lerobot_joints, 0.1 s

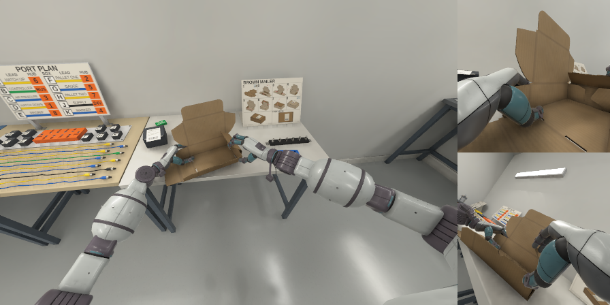R joints 51 56 -55 110 20 -3 39, 699 -113 953, 50 51 -70, 52 47 71, 71, tips 22 12 153, 30 104 155, 6 102 154. L joints 35 28 -20 88 92 -25 -20, 787 130 867, 32 -76 -56, -86 1 -51, 26, tips 33 -44 150, 30 -93 154, 6 -88 154. Torso joints 509. Base. Head -7 45. Camera 174 -10 1482, 70 -9 -71, -12 -99 0
{"right_j1.pos": 51.0, "right_j2.pos": 56.0, "right_j3.pos": -55.0, "right_j4.pos": 110.5, "right_j5.pos": 20.4, "right_j6.pos": -3.1, "right_j7.pos": 39.0, "right_grip.pos": 60, "right_thumb_x.pos": 21.6, "right_thumb_y.pos": 11.8, "right_thumb_z.pos": 153.4, "right_index_x.pos": 29.7, "right_index_y.pos": 104.5, "right_index_z.pos": 154.8, "right_middle_x.pos": 5.8, "right_middle_y.pos": 102.1, "right_middle_z.pos": 154.4, "left_j1.pos": 34.8, "left_j2.pos": 28.0, "left_j3.pos": -20.2, "left_j4.pos": 88.0, "left_j5.pos": 91.7, "left_j6.pos": -25.1, "left_j7.pos": -19.8, "left_grip.pos": 22, "left_thumb_x.pos": 33.4, "left_thumb_y.pos": -43.7, "left_thumb_z.pos": 150.0, "left_index_x.pos": 29.6, "left_index_y.pos": -93.2, "left_index_z.pos": 154.4, "left_middle_x.pos": 5.9, "left_middle_y.pos": -87.9, "left_middle_z.pos": 154.4, "t1.pos": 509.2, "forward.pos": 0.0, "left.pos": 0.0, "turn_left.pos": 0.0, "pan.pos": -6.9, "tilt.pos": 45.0}

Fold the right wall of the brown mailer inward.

{"right_j1.pos": 63.8, "right_j2.pos": 59.0, "right_j3.pos": -69.9, "right_j4.pos": 105.9, "right_j5.pos": 22.0, "right_j6.pos": 7.9, "right_j7.pos": 49.1, "right_grip.pos": 59, "right_thumb_x.pos": 21.6, "right_thumb_y.pos": 11.5, "right_thumb_z.pos": 153.3, "right_index_x.pos": 29.8, "right_index_y.pos": 105.0, "right_index_z.pos": 154.8, "right_middle_x.pos": 5.9, "right_middle_y.pos": 101.0, "right_middle_z.pos": 154.3, "left_j1.pos": 34.7, "left_j2.pos": 27.6, "left_j3.pos": -20.0, "left_j4.pos": 87.5, "left_j5.pos": 92.5, "left_j6.pos": -25.6, "left_j7.pos": -22.0, "left_grip.pos": 34, "left_thumb_x.pos": 21.7, "left_thumb_y.pos": -27.6, "left_thumb_z.pos": 153.5, "left_index_x.pos": 30.1, "left_index_y.pos": -90.3, "left_index_z.pos": 154.1, "left_middle_x.pos": 5.9, "left_middle_y.pos": -87.3, "left_middle_z.pos": 154.3, "t1.pos": 508.0, "forward.pos": 0.1, "left.pos": 0.0, "turn_left.pos": 0.0, "pan.pos": -6.9, "tilt.pos": 45.0}
